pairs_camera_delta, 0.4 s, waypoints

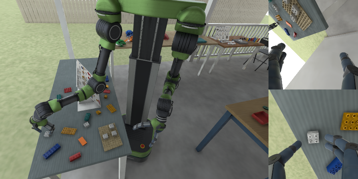R -605 283 878, -8 76 65, 100 5 7, 55, tips 0 -37 145, 12 36 146, -12 36 146. L 55 285 787, -74 65 16, 66 75 4, 126, tips 0 75 145, 12 -74 147, -12 -74 147. Base. Camera 879, 8 -76 -65

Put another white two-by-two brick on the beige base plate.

R: position x=-1 y=+14 z=+13 rotation rx=-0.1 ry=+0.7 rz=-0.1 grip=-12 thumb thumb_x=+0 thumb_y=+6 thumb_z=+0 index index_x=+0 index_y=-6 index_z=+0 middle middle_x=+0 middle_y=-6 middle_z=+0 | L: position x=+0 y=+1 z=+0 index index_x=+0 index_y=+0 index_z=+0 middle middle_x=+0 middle_y=+0 middle_z=+0 | base forward=+0 left=+0 turn_left=+0.0
